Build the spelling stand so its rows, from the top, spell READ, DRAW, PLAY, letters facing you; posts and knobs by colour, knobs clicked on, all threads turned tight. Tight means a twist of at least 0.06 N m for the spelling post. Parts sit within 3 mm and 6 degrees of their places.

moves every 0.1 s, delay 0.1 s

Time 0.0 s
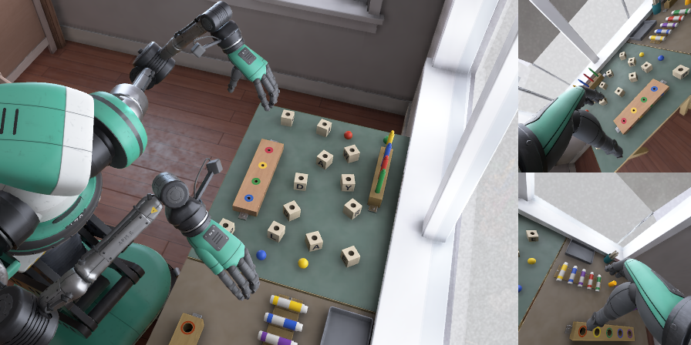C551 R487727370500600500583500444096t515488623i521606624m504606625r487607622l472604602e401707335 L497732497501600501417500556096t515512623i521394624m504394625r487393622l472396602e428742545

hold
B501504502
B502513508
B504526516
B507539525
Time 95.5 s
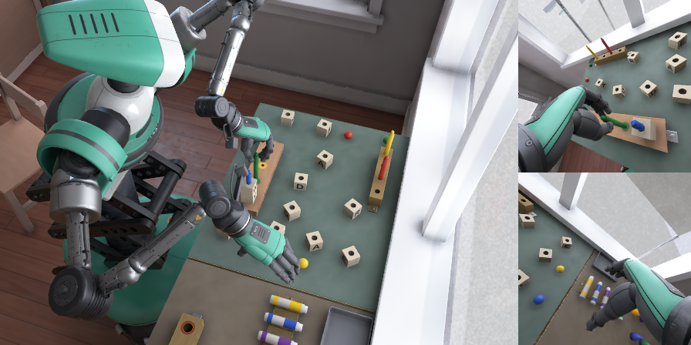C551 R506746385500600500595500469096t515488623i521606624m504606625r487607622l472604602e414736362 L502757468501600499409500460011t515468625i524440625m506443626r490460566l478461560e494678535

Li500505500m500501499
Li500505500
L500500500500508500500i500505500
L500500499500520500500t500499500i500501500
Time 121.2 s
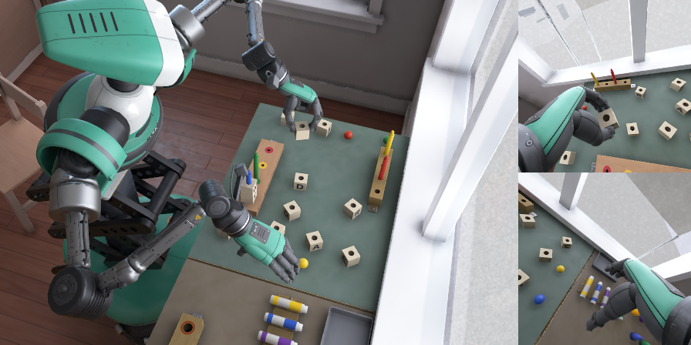C551 R506746386500600500595500469096t515488623i521606624m504606625r487607622l472604602e414736362 L527741479502595470400501497030t515476624i524432625m507432625r490458556l478459551e491697578

L453501479500523500500e498497501
L454502480500520500500e499493496
L460503482500516501500
L471504487500510501500
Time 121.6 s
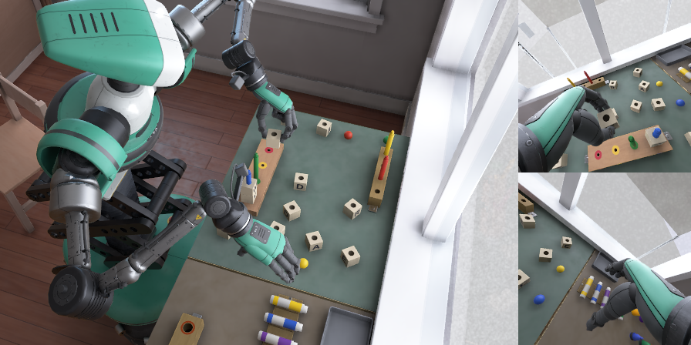C551 R506746386500600500595500469096t515488623i521606624m504606625r487607622l472604602e414736362 L509741472493595471403501526030t515476624i524432625m507432625r490458556l478458551e491695577

L482505492499506501500
L492503496
L497501499
L499499500500500500500
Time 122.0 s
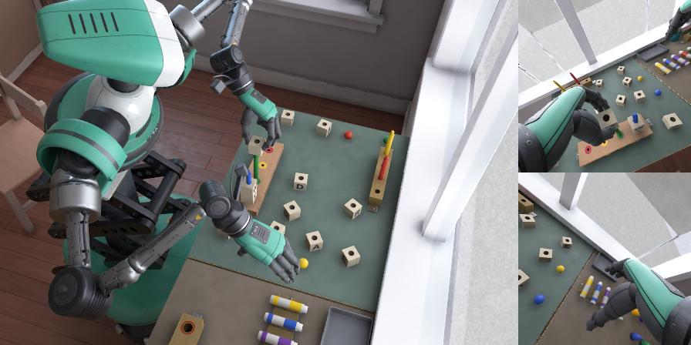C551 R506746386500600500595500469096t515488623i521606624m504606625r487607622l472604602e414736362 L502743468490595471406501533030t515476624i524432625m507432625r490458556l478458551e492694576

hold
hold
R500500500 L501500500
R500501500 L501501500
Re497495501 Le499494499
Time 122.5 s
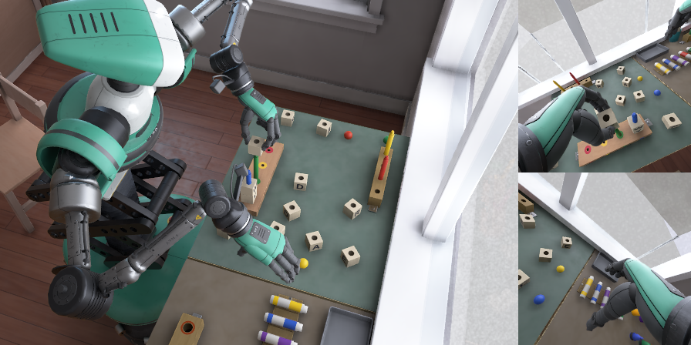C551 R506746386500600500595500469096t515488623i521606624m504606625r487607622l472604602e414736362 L502743468490595471406500533030t515476624i524432625m507432625r490458556l478458551e492695576

Re494490502 Le498489499
Re492486503 Le498486499
R499502500e491485503 L499502501e499486498
Re490483503 Le498484498
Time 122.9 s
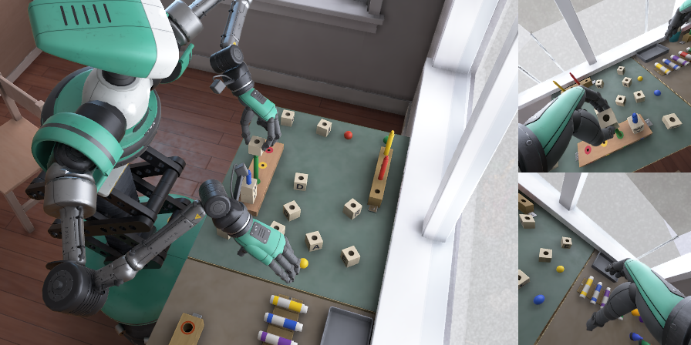C551 R506746386500600500595500469096t515488623i521606624m504606625r487607622l472604602e411732363 L502743468490595471406501533030t515476624i524432625m507432625r490458556l478458551e491690576

Re490481503 Le498482497
Re490481504 Le498482497
Re491480504 Le498481496
Re492481504 Le499482496
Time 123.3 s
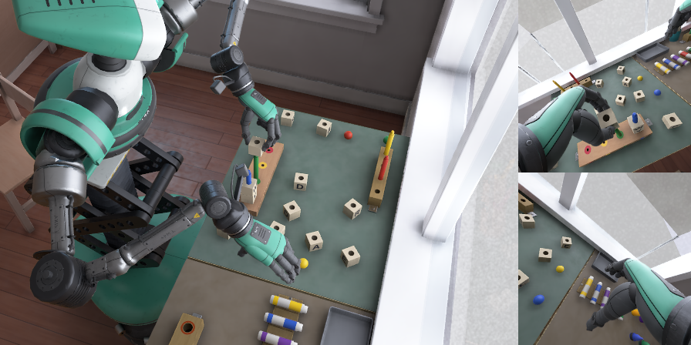C551 R506746385500600500595500469096t515488623i521606624m504606625r487607622l472604602e407724364 L502743468490595471406500534030t515476624i524432625m507432625r490458556l478458551e490682575

Re493482504 Le499484496
Re494483505 L500500500e499484496
R500500500499500500500e494482505 Le499483495
Re494481505 L499499500e499483495
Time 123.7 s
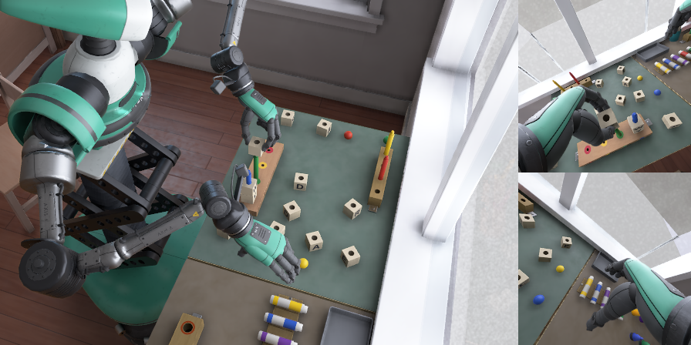C551 R506746385499600500595501469096t515488623i521606624m504606625r487607622l472604602e404717366 L502743468490595471406500534030t515476624i524432625m507432625r490458556l478458551e490675573

Re495482504 Le499485495
R500500500e496486503 Le499488496
R500500500e497490503 L500499501e499491497
R500498500e498493502 Le499494498
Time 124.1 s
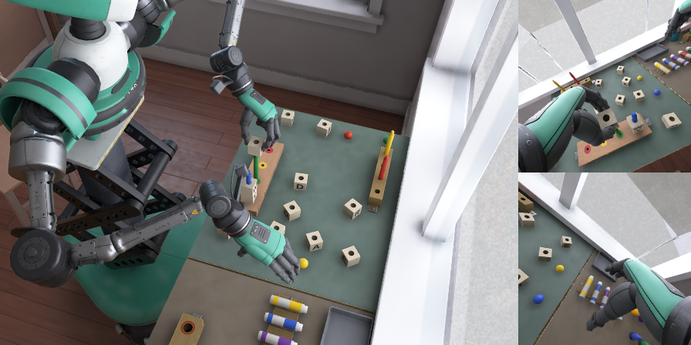C551 R506746386499600499595500469096t515488623i521606624m504606625r487607622l472604602e403711367 L502743469490595471406500533030t515476624i524432625m507432625r490458556l478458551e489670571

Re498495501 L500498500
hold
hold
Lt500486497r500499500
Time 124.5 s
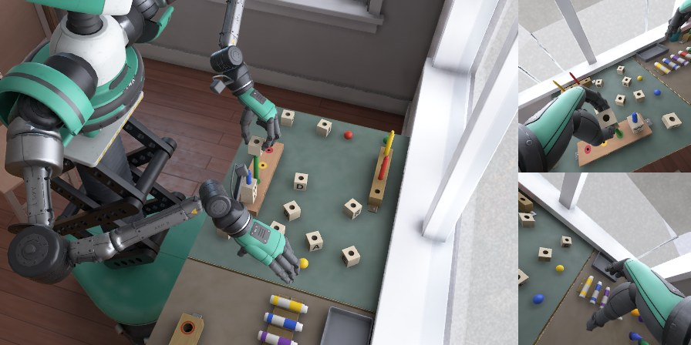C551 R506746385499600499595500469096t515488623i521606624m504606625r487607622l472604602e402709368 L502743469490595471406500533030t515476624i524432625m507432625r490458556l478458551e489669571

hold
hold
L499503500499499500500
L499508500
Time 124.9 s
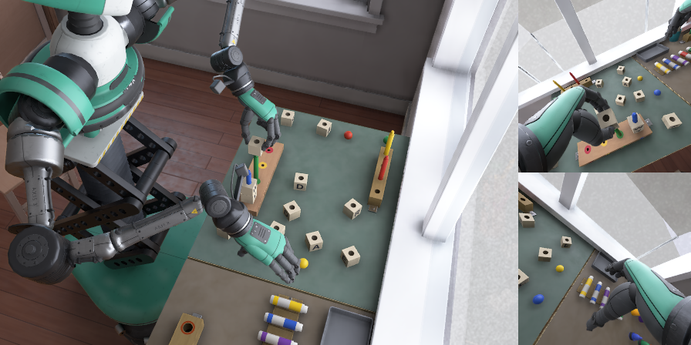C551 R506746385500600499595500469096t515488623i521606624m504606625r487607622l472604602e402709368 L502743468490595471406500533030t514476624i524432625m507432625r490457556l478458551e489669571

L499512500499499500500
L500514500
L500518500
L500521500
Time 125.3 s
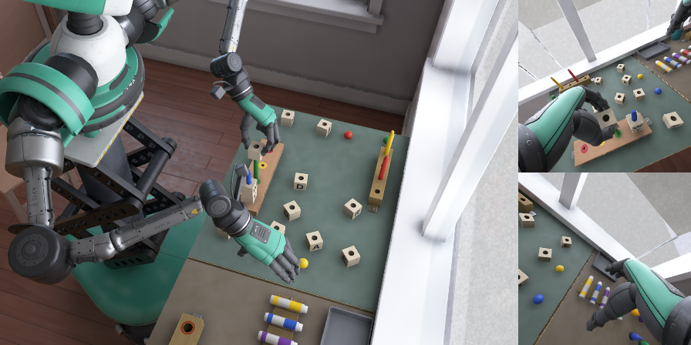C551 R506746385500600499595500469096t515488623i521606624m504606625r487607622l472604602e402709368 L502750468490595470405501532030t514476624i523432625m507432625r490457556l478458551e491673570

L500528500e506514494
L500534500e507516492
L500538501e506522492
L500536501e505523493
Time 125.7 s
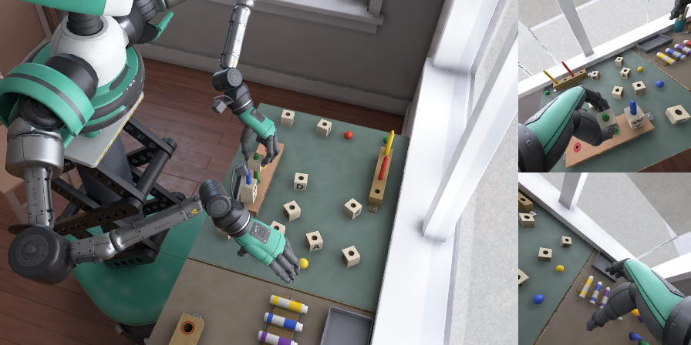C551 R506746385499600499595500469096t515488623i521606624m504606625r487607622l472604602e402710368 L502763468490595470405500532030t514476624i523432625m507432625r490457556l478458551e493680567

L499531500e504520493
L499526500e504516493
L500516500e502510496
L500510500t502489498i500505499m499505498e501506498
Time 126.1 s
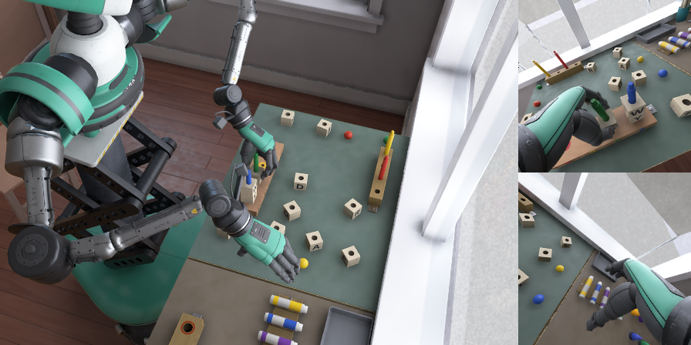C551 R506746386500600499595500469096t515488623i521606624m504606625r487607622l472604602e402709368 L502773468490595470405501532030t514476624i523432625m507432625r490457556l478458551e494686565

L500504500t501496500i500502500m500502500
L500502500t500501500i500499500m500499500
Li500499500
Lt500502500i500498500m500498500
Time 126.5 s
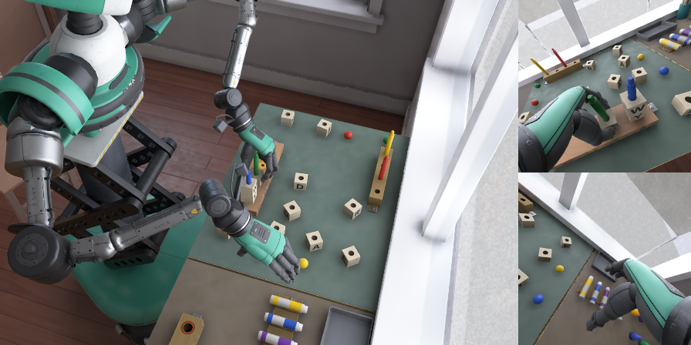C551 R506746385500600499595500469096t515488623i521606624m504606625r487607622l472604602e402709368 L502775468491595470405501532033t514478624i524431626m506431626r490457556l478458551e495688564

Lt500502500i500498500m500497500
Lt500504500i500496500m500496500
Lt500502500i500496500m500496500r500501502l500501501
Lr500501504l501503503
L500496500t501500500l501502505
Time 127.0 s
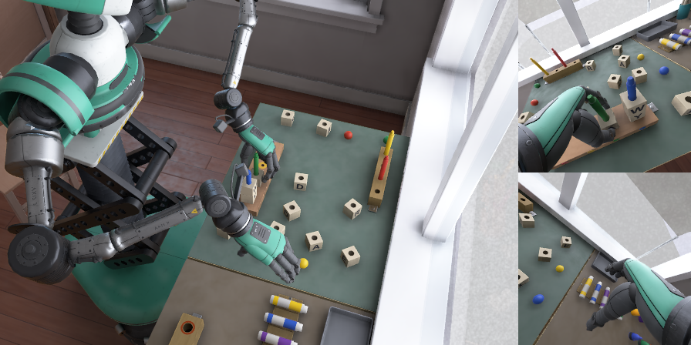C551 R506746385500600499595500469096t515488623i521606624m504606625r487607622l472604602e402709368 L502775468490595470405501532040t514481624i524427626m507427625r490458557l478459551e495688564

L500490500500501500500r500501506e498500508
L500479500501503500500r500501505l500500502e496496512
L500468500502506500500r500501505l500500502e495484512
L501458499502508499500r500500502e494472510
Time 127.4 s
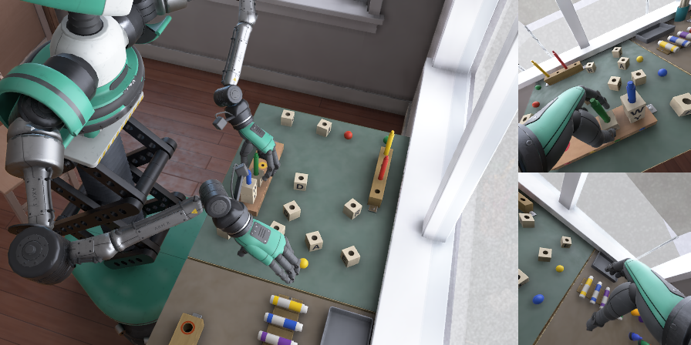C551 R506746386499600499595500469096t515488623i521606624m504606625r487607622l472604602e402709368 L502770469490595471406500534041t515481624i524426626m507425626r490459564l478461556e494685568

L500456499503510499500r500500502l500500502e493469509
L503459495503511499500t500502500i500497500m500497500r500500501e494471503
L509463488503511498500l501500502e497471494
L517470478504513498500e501475482
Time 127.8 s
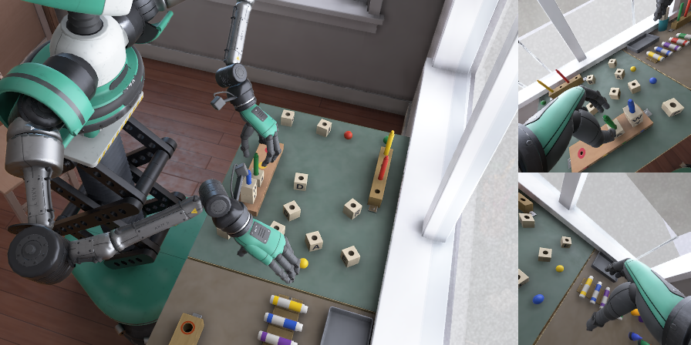C551 R506746386500600499595500469096t515488623i521606624m504606625r487607622l472604602e402710367 L503753467488596476412500547044t515482624i524424626m507424626r490460566l478461558e491674569

L525475467505515497500e505477469
L529484460505517497500e508484460
L531491457504518496500e508490455
L531493459503517496500e507498459
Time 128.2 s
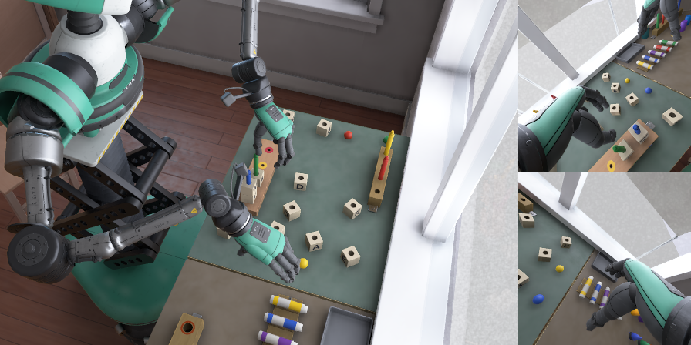C551 R506746386499600499595500469096t515488623i521606624m504606625r487607622l472604602e402709368 L512745454487598485424500565046t515483624i524423626m507422626r490460566l479461559e494666554

L528497463503516496500e507506462
L527502465503515496500
L529506462503516495500
L530516460503517495500
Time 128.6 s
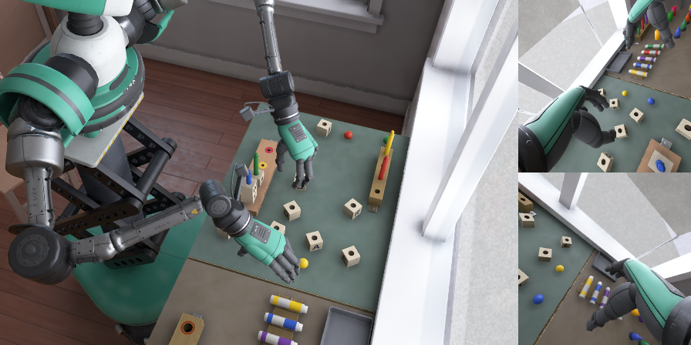C551 R506745385500600499595500469096t515488623i521606624m504606625r487607622l472604602e402709368 L524744439490599493440500580046t515483624i524423626m507422626r490460566l479461559e496671538

L530524461503517494500
L525534467502516494500
L519542474502514495500
L513545484501511496500e491540466
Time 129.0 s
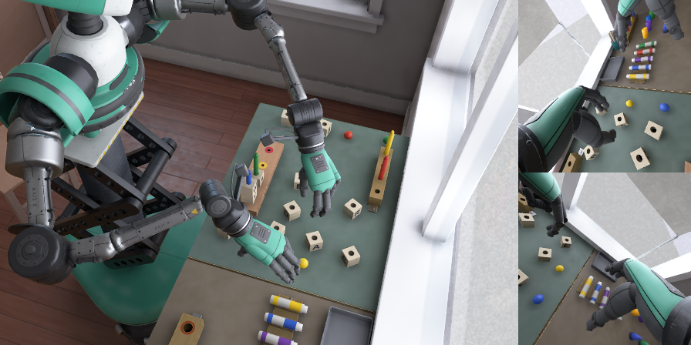C551 R506746385500600499595500469096t515488623i521606624m504606625r487607622l472604602e402709368 L535752425495600498458500591046t515483624i524423626m507422626r490460566l479461559e496684524

L507542492501508497500e490532476
L503534497500506497500e493523486
L500524499
L500513500500502499500
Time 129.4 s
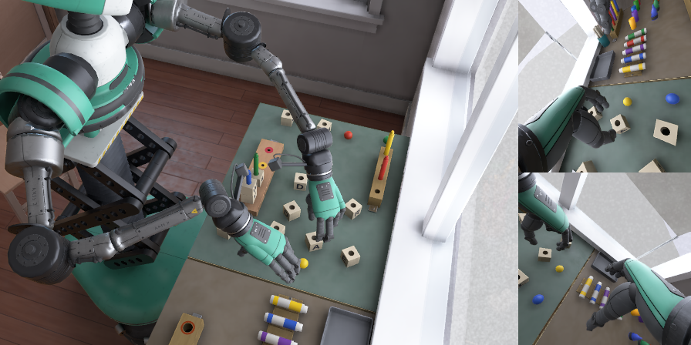C551 R506746385500600499595500469096t515488623i521606624m504606625r487607622l472604602e402709368 L538769421499600500471500596046t515483624i524423626m507422626r490460566l479461559e492699513

hold
hold
hold
L501507501
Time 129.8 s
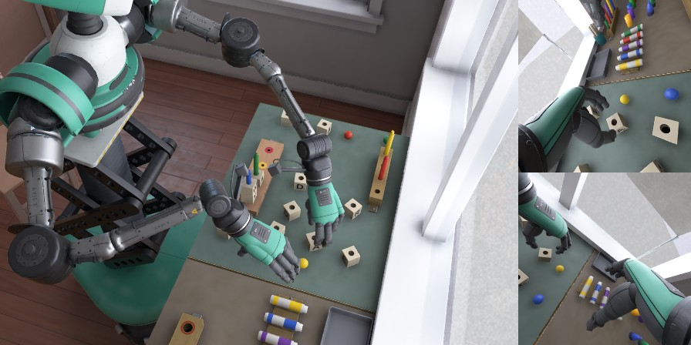C551 R506745385500600499595500469096t515488623i521606624m504606625r487607622l472604602e402709368 L538771421500600500472500596046t515483624i524423626m507422626r490460566l479461559e491700513

L501514501
L500519500
L500519500
L499516500
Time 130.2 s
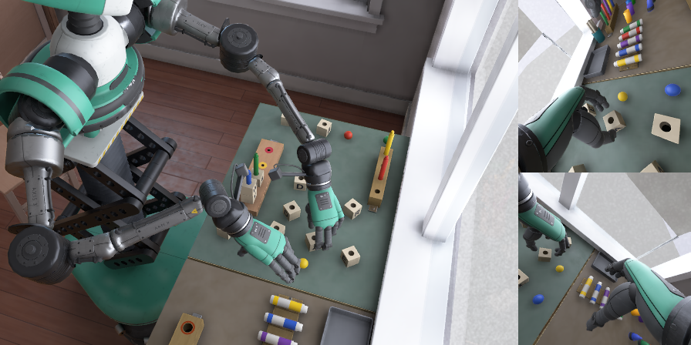C551 R506746385500600499595500469096t515488623i521606624m504606625r487607622l472604602e402709368 L539778421500600500472500596046t515483624i524423626m507422626r490460566l479461559e489705510

L500511500t500497500i500503500m500503500
L500506500t500494500i500506500m500506500
hold
L500501500t500496500i500506500m500506500
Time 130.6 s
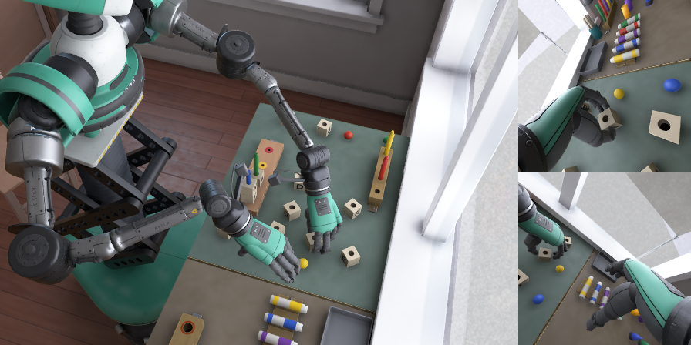C551 R506746385500600499595500469096t515488623i521606624m504606625r487607622l472604602e402709368 L539781421500600500472500596036t515479624i524428626m507427626r490460566l479461559e488707509

Lt500496500i500506500m500506500
L499500500t500496500i500506500m500506500
Lt500499500i500502500m500501500
Lt501493499i499503499m500502499r500500499l500500499
